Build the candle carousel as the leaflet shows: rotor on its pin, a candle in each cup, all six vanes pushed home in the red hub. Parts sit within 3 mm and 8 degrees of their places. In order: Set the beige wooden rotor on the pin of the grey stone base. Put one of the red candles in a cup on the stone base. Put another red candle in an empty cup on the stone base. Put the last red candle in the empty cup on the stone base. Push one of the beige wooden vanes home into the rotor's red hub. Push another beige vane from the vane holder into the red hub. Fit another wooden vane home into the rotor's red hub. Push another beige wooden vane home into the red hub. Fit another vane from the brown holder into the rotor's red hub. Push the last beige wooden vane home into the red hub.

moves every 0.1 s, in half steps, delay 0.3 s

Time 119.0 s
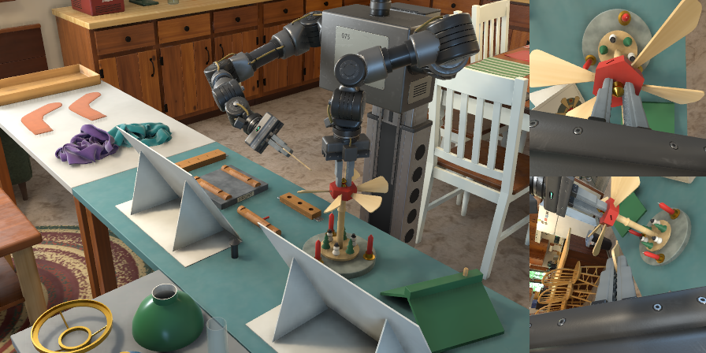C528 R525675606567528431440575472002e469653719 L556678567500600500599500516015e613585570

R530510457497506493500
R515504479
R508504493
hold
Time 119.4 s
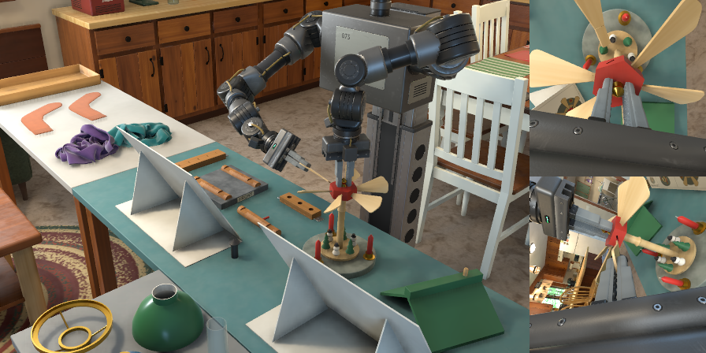C528 R536678592564515425448581472002e481665708 L556678567500600500599500516015e613585570

hold
hold
hold
R502500495
R505500491
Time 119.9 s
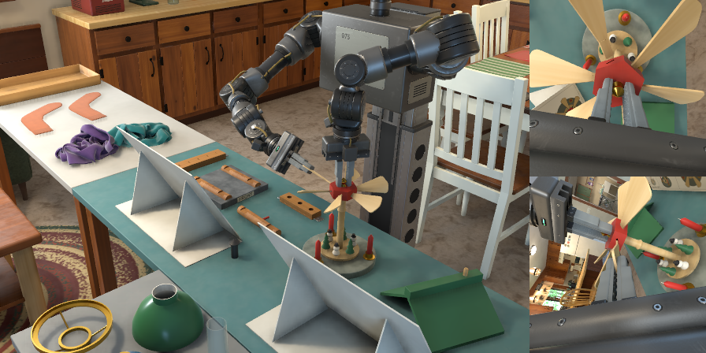C528 R537678590563514424448581472002e483666706 L556678567500600500599500516015e613585570

R510500487
R510502487
R511502485502498499500
R513502484503496501500
R512502482503496501500
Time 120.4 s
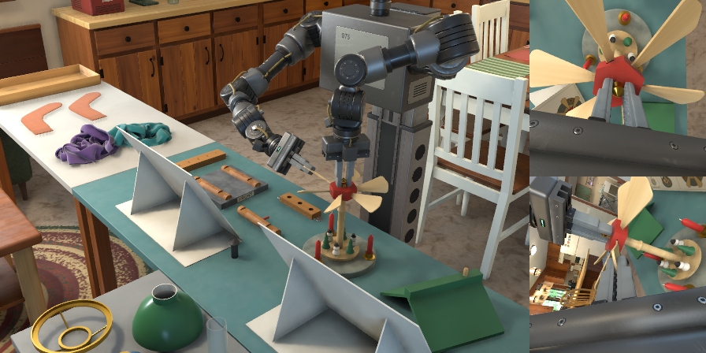C528 R538678588563514424448581472002e484666704 L556678567500600500599500516015e613585570

R511500485503496501500
R507502491
hold
R505502496
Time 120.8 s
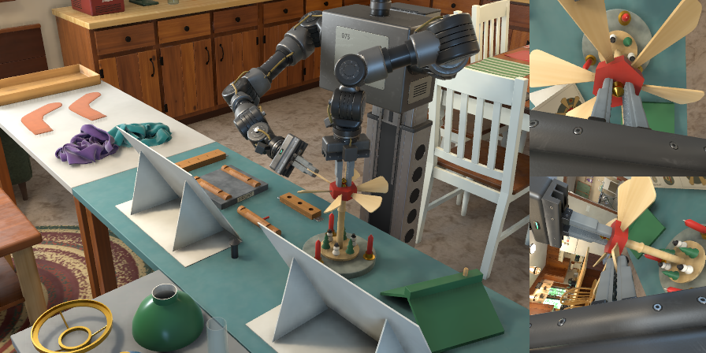C528 R540679585565515425449581472002e486665700 L556678567500600500599500516015e614585570

hold
R507500495 L501500502
R507500495500498500518
hold
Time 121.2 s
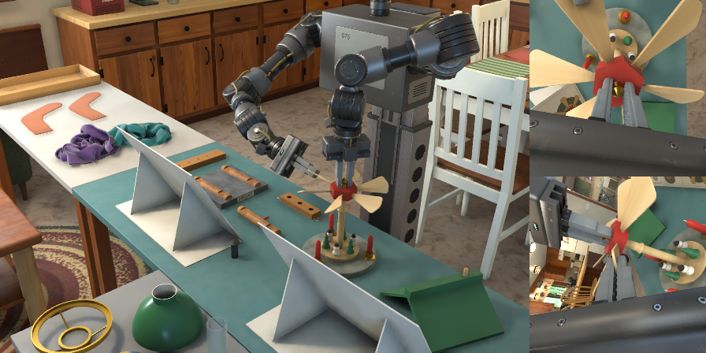C528 R540679585566515426449581472002e487664699 L556677567500600500599500516015e614585570

hold
hold
R500500504 L498500505
R490498513
